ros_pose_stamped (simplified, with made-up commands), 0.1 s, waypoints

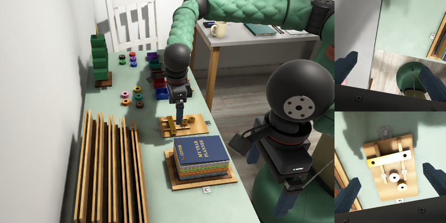R 788 7 73, 0 0 -100, -5 -100 0, 110. L 745 480 256, 0 0 -100, -8 -100 0, 110. Camera 1005 752 684, -19 -76 -62, -97 24 1
right_pose: {position: {x: 0.7881, y: 0.0073, z: 0.0731}, orientation: {x: 1.000, y: -0.027, z: -0.002, w: 0.002}}
right_gripper: {position: 0.1100}
left_pose: {position: {x: 0.7446, y: 0.4797, z: 0.2556}, orientation: {x: 0.999, y: -0.040, z: -0.002, w: 0.002}}
left_gripper: {position: 0.1100}

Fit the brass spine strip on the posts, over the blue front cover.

right_pose: {position: {x: 0.7881, y: 0.0077, z: 0.0611}, orientation: {x: 1.000, y: -0.026, z: -0.001, w: 0.001}}
left_pose: {position: {x: 0.7436, y: 0.4799, z: 0.2564}, orientation: {x: 0.999, y: -0.040, z: -0.003, w: 0.002}}
